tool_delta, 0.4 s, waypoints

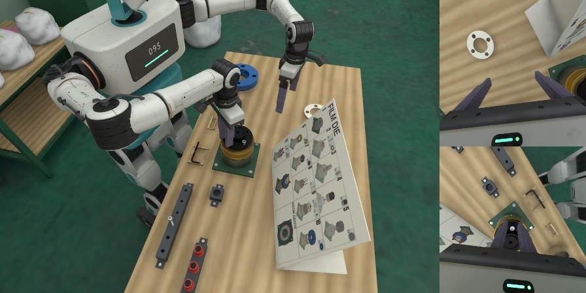R 3 689 566, 0 100 0, -48 0 87, 28. L 228 696 761, 0 100 0, -50 0 -87, 124. Base. Camera 824, -2 79 61, 100 3 0

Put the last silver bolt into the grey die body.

R509495460500500503504 L500500500 B500500500
